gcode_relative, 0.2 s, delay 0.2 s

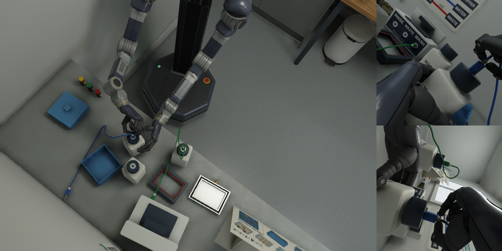R 706 -73 198, 92 16 -37, -13 99 9, 3, tips 17 33 106, 18 60 107, 7 44 70, -10 42 60, -22 40 55. L 687 -65 90, 59 -80 -10, -80 -59 -7, 96, tips 16 14 123, 20 -100 126, 3 -98 126, -13 -96 122, -28 -91 108. Base. Camera 1125 158 1652, -35 0 -94, -27 96 10

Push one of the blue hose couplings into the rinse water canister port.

T1 G91 G1 X-24.7 Y-5.1 Z12.5 A0.4 B0.3 C0.0 S14.9
T1 M100 (thumb) -0.6 1.5 -0.4
T1 M100 (middle) 0.0 0.2 3.4
T1 M100 (ring) 0.1 -0.5 1.9
T2 M100 (thumb) -1.6 11.6 -7.3
T2 M100 (index) 1.0 -11.0 -5.3
T2 M100 (middle) 1.1 -12.4 -4.9
T2 M100 (ring) 0.0 -14.0 -4.9
T2 M100 (little) 0.0 -17.7 -11.6
